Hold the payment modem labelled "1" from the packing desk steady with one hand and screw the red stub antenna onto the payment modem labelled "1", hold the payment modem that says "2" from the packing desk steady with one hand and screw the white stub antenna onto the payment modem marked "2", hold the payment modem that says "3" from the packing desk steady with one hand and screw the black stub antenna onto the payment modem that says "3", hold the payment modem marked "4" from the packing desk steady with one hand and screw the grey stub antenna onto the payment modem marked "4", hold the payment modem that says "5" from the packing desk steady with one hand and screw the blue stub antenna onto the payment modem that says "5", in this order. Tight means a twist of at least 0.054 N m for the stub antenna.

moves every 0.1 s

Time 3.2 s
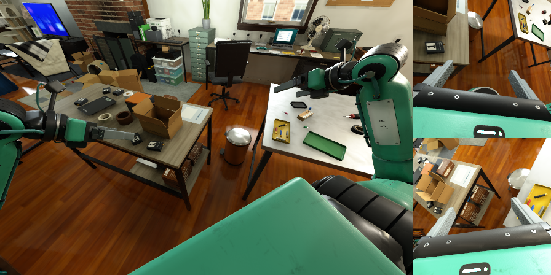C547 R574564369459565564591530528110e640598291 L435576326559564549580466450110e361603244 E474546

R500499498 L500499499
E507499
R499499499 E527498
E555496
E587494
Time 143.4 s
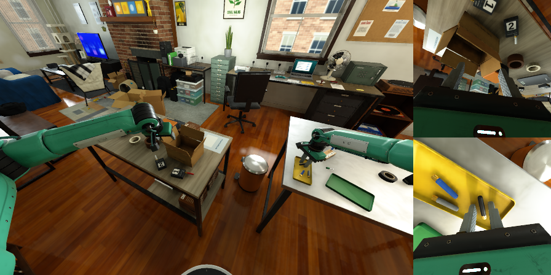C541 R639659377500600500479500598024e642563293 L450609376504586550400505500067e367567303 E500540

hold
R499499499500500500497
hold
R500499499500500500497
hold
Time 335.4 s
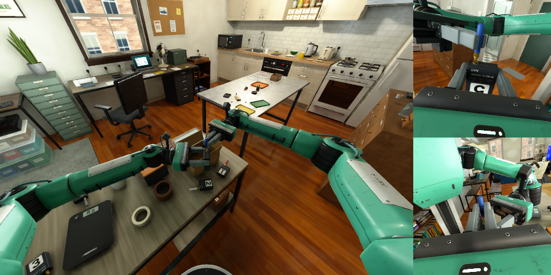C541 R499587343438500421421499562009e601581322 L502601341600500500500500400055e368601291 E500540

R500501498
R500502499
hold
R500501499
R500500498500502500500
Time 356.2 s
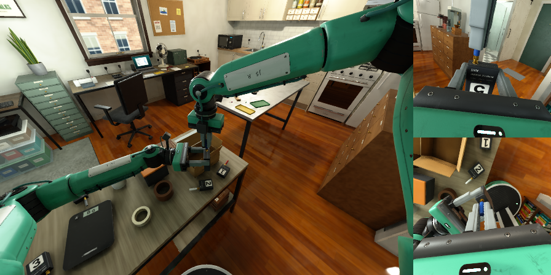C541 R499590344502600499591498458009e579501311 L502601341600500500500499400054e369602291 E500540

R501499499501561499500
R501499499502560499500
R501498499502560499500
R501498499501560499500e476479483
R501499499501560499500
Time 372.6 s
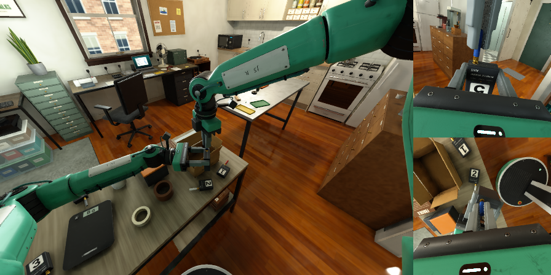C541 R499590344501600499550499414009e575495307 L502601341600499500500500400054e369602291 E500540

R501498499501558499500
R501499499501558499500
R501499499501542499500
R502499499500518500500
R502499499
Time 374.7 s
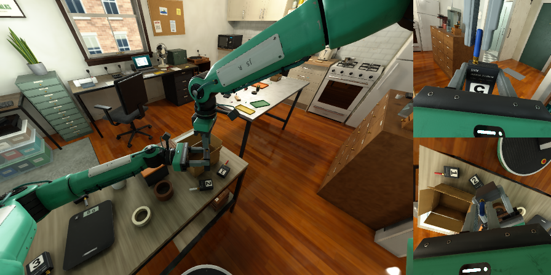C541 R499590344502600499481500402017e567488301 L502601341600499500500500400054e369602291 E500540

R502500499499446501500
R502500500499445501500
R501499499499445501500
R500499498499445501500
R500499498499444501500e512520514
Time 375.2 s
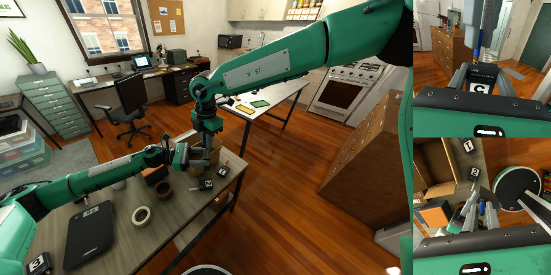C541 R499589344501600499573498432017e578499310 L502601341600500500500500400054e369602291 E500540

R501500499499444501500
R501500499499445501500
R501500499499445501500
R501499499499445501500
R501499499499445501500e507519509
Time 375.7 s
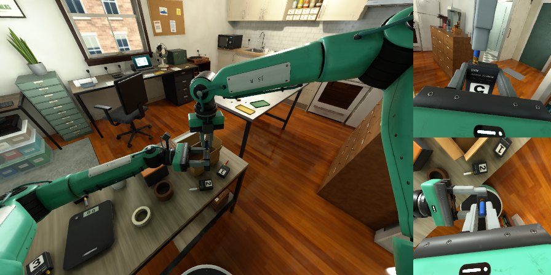C541 R499590344501600498598499518017e584510316 L502602341600500500500500400054e369602291 E500540

R501499499499444501500
R501499499499444501500
R501500499499445501500e504517508
R501500499499445501500
R500499498499445501500
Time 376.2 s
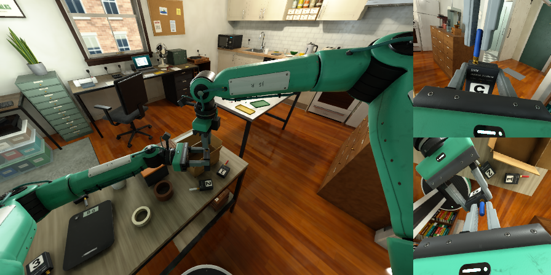C541 R499590344502600498526501597017e587518320 L502601341600500500500500400054e369602291 E500540

R501499499499445501500
R501500499499445501500e502515506
R501500499499444500500
R500499498499444500500
R501499498499451501500
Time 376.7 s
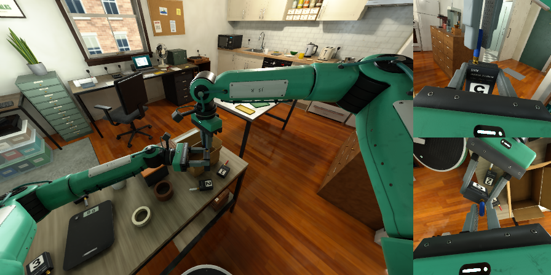C541 R499590344502600499438502578017e589527323 L502602341600500500500500400054e369602291 E500540

R501499499499472501500
R501500499500491500500
hold
hold
R501499499500500500494
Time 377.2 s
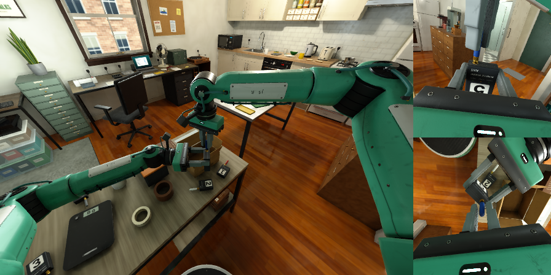C541 R499590344502600499415502552017e589529323 L502602341600500500500500400054e369602291 E500540

R501499499
hold
R501499499500501500497
hold
hold
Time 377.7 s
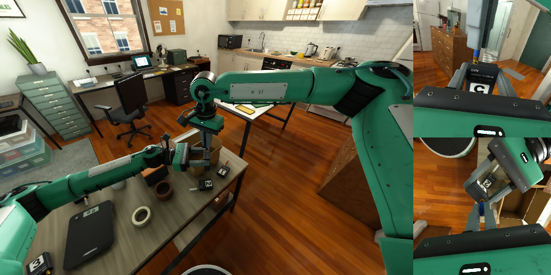C541 R499590344502600499415502552009e589529323 L502602341600499500500500400054e369602291 E500540

R501499499500507500500e499497499
R501499498501529500497
R500499498502550500504
R500499499502559499500e496484495
R501499499501560499500
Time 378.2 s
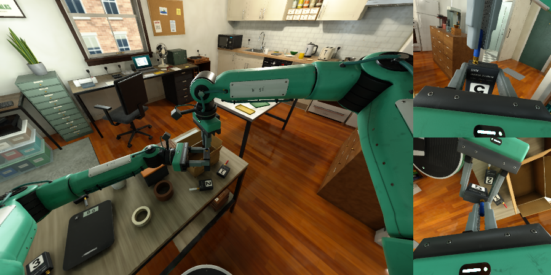C541 R499590344502600499461502592009e588524322 L502601341600499500500500400054e369602291 E500540

R501499499501560500500
R501499499501560500500
R501499499501560499500e495482493
R501499498501560499500
R501498498502560499500
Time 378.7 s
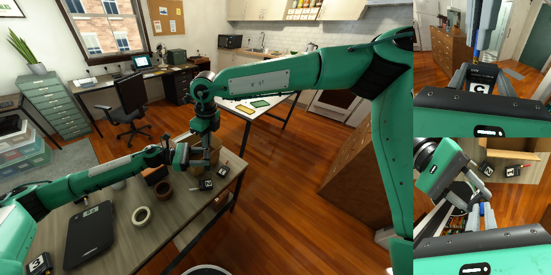C541 R499590344502600498565500576009e586515318 L502601341600499500500500400054e369602291 E500540

R501499498502560499500
R501499499501560500500e490481491
R501499499501560500500
R500498499501560499500
R500498498501560499500
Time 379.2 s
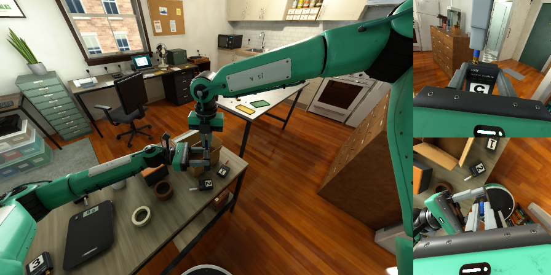C541 R499590344501600498597498476009e581504313 L502601341600500500500500400054e369602291 E500540

R501499499502560499500
R501499499502560499500e482478486
R501498499501560499500
R501498499501560499500
R501499499501560499500
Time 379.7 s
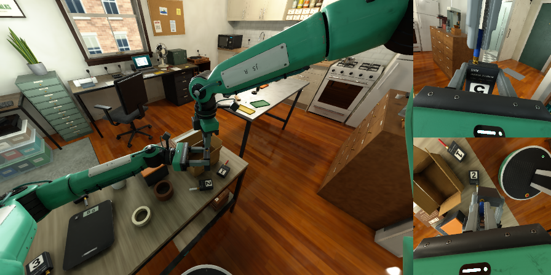C541 R499590344501600499522499402009e572492305 L502601341600499500500500400054e369602291 E500540

R501499499501553499500
R501498499501531500500
hold
R502499499500501500500
hold
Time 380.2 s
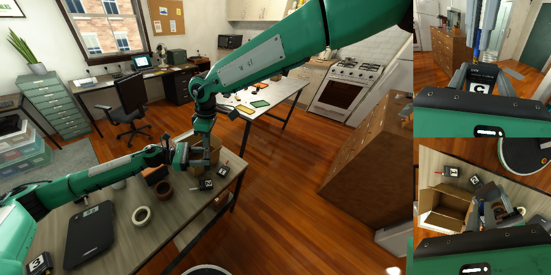C541 R499589344501600499472500404009e567487301 L502601341600499500500500400054e369602291 E500540

R501499499500501500500
R501498498500506500500
R501498498500509500500
hold
hold
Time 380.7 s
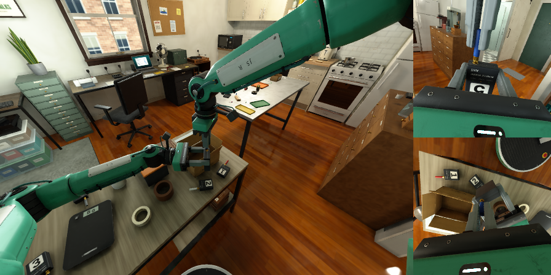C541 R499589344501600499465500407009e566487300 L502601341600499500500500400054e369602291 E500540

R501499499500501500519
hold
R501499499500500500500
hold
hold
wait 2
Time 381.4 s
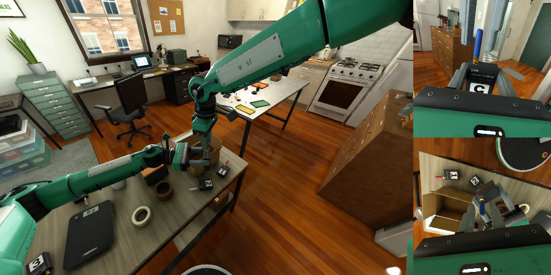C541 R499589344502600499464500407028e566487300 L502601341600500500500500400054e369602291 E500540

R501497498
R501494498
R502490499
R504486500501499500540
R510484502502496500540 L498500499
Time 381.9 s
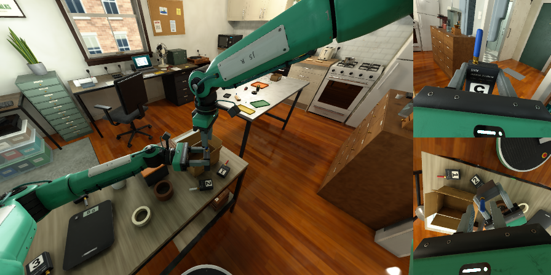C541 R500585344502600500465501406042e567485298 L502601341600499500500500400054e369602291 E500540

R518485505504493500540 L493501499
R529491509507489499527 L484504498498500501500
R540497512510485499500 L475506497494501503500
R549504515511481498500 L464510495488502506500
R555509517513479497500 L455514494482503509500e474471482
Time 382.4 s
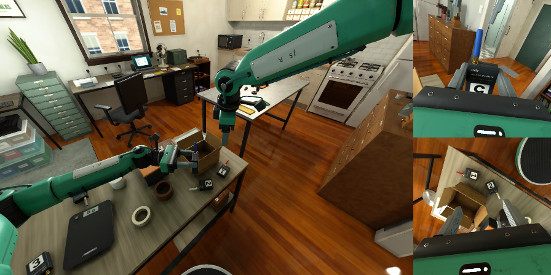C541 R519583352502599516491516402080e582483293 L488605340600506498499487401054e362598285 E500540

R557511518514478496500e550512495 L448517492475504512500
R558511518514477494500e566528501 L444518490468505515500
R557512518513478493500e572541502 L442519488466504518500
R556511518514479493500e570547497 L440519488465503521500
R549509516513482493500e561546493 L438520487466501522500
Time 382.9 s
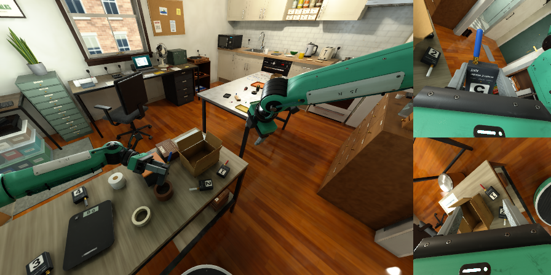C541 R549590362500591541533539414080e615498290 L456616334594530482507434426054e349579274 E500540

R540507512510486494500e548543492 L437520487468499522500
R528505509507490495500e534533493 L436520488469497523500
R518502506505494496500e520522496 L435520489471495524500
R509500503503497498500 L435520489473493525500
L436520488475492526500
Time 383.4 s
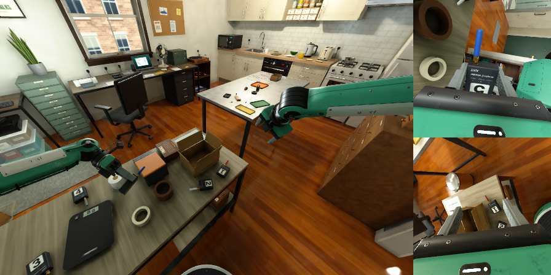C541 R560592366500587550547544423080e632514287 L426625329581550469541415467054e343570265 E500540

R501500498 L436520489478489526500
L436520490480486526500
L436519490482484526500
L436519490484482527500
L435519491487479526500
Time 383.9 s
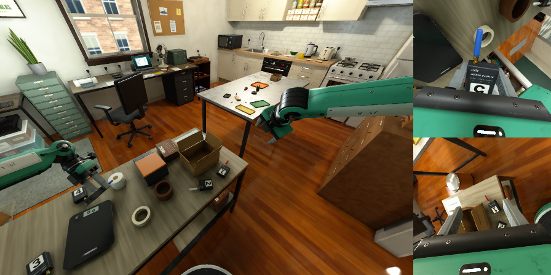C541 R560592366500587550547544423080e633514287 L388637323559574467581443517054e341566255 E500540

L435519492489477526500
L436519492491475525500
R501499499 L435519492493472525500
L435519493495470524500
L436518493496469523500
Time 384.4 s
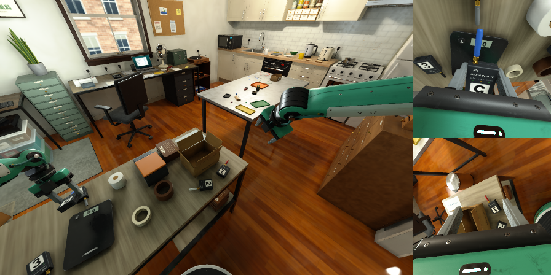C541 R560592366500587550547544423080e633514287 L353648319537591479575484564054e339564244 E500540

L436518493498467522500
L436518494501465521500
L438518494503465519500
L442518494503467517500
L451520495503471514500
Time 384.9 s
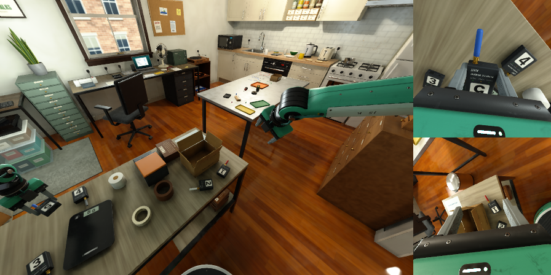C541 R560592366500587550547544423080e633514287 L320658315512599496526501597054e338563237 E500540

L462525496503477511500
L476528497502485508500
L488528499502493505500
L496525500501497502500
L499521499e501505515
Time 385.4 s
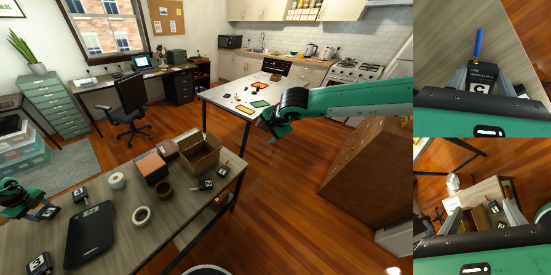C541 R560592366500587550547544423080e633514287 L311673314503600500506500600054e338566241 E500540

L501515500e502503512
L501508500e501502509
L502505499
L501502499
hold
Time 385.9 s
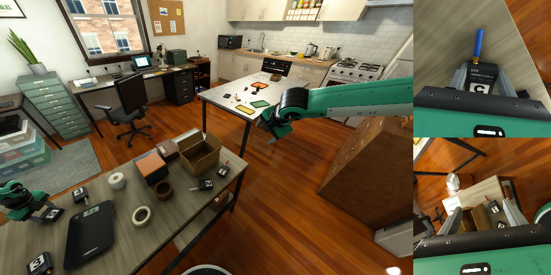C541 R560592366500587550547544423080e633514287 L311677314503600500506500600054e339567245 E500540

hold
L501501499500500500513
hold
hold
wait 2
L500497499
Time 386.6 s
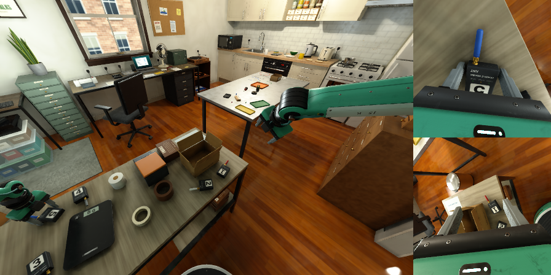C541 R560592366500587550547544423080e633514287 L311677314503600500506500600067e339567245 E500540

L500494499
L501488499
L501482499
L502474498
L504466497
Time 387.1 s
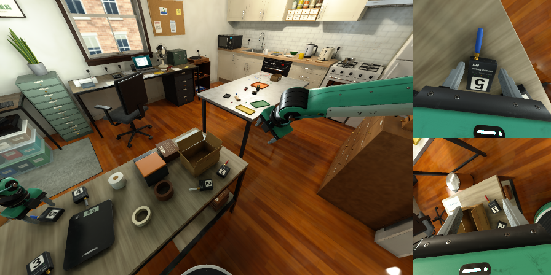C541 R560592366500587550547544423080e633514287 L311672314503600500506500600067e338565241 E500540

L509461494
L514459491
L521459486
L526460483
L526465482
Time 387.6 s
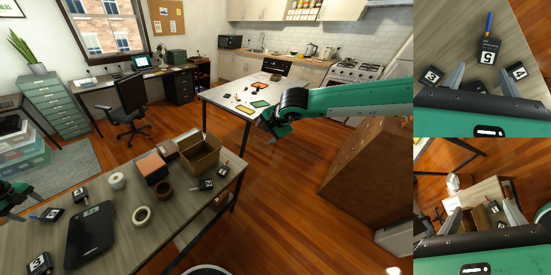C541 R560592366500587550547544423080e633514287 L320650308503600500506500600067e338559224 E500540

L523471484e502498475
L518480488
L512487493
L507492496
hold
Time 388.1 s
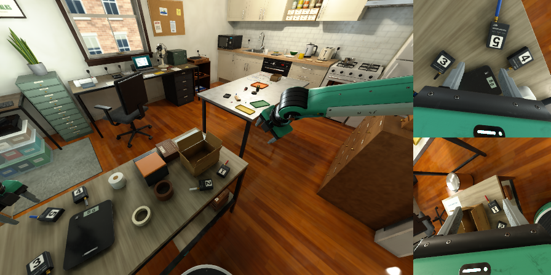C541 R560592366500587550547544423080e633514287 L327640303503600500506500600067e339558215 E500540

hold
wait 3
L502499499
hold
hold
hold
